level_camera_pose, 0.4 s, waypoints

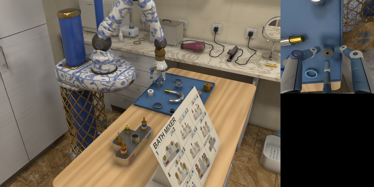R 107 767 1417, -1 100 0, -42 0 91, 44, tips 0 -30 147, 26 15 147, -26 15 146. Base. Camera 810, -1 52 86, 100 2 0
R527692604499600500458500591044t500500500i500500500m500500500 B500500500

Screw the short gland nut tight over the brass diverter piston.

R527695604499600500458500591044m500501500
